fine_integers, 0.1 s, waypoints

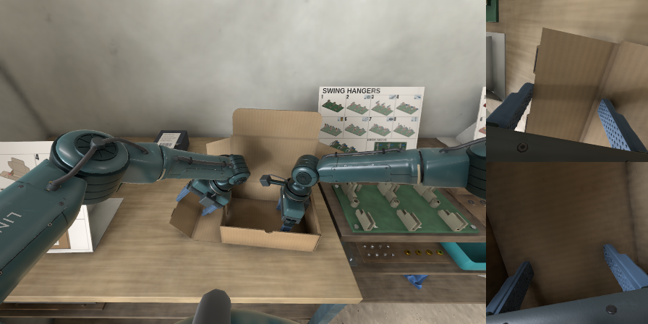R 457 -167 16, 4 17 -98, 97 -23 0, 90. L 525 96 46, 15 64 -75, -16 -73 -66, 83. Base. Camera 111 -10 539, 77 -9 -63, -12 -99 0
45731,-16665,1633,-23660,-18793,-2133,8989,52532,9647,4556,-24078,2628,-1062,8324,0,0,0

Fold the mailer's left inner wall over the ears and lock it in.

45766,-16702,774,-23639,-18714,-2063,9043,52389,9445,4419,-23598,2716,-1057,9366,-4,9,2
